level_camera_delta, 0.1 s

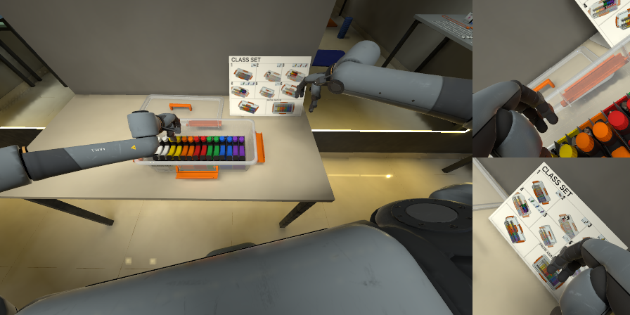R 273 403 538, 0 100 0, -27 0 96, 74, tips 17 1 124, 28 92 125, 6 92 125, -13 40 66. L -262 518 476, 0 99 13, 4 13 -99, 45, tips 16 -16 123, 26 -77 124, 6 -77 124, -13 -40 64. Base. Camera 659, 0 83 56, 100 0 0

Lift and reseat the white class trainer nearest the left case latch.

R500500500500500500501t500500500i500501500m500500500r500500499 L500476500499500500501t500501500i500500500m500500500r500500502 B500500500
